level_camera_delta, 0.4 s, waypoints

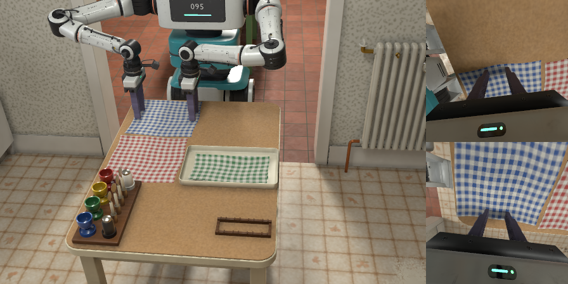R -330 1000 1640, 0 100 -1, -16 -1 -99, 48. L -119 999 1608, 0 100 0, -16 0 -99, 49. Base. Camera 1017, -3 58 82, 100 5 0

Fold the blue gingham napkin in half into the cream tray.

R500504499 L500504499500500500500 B500500500
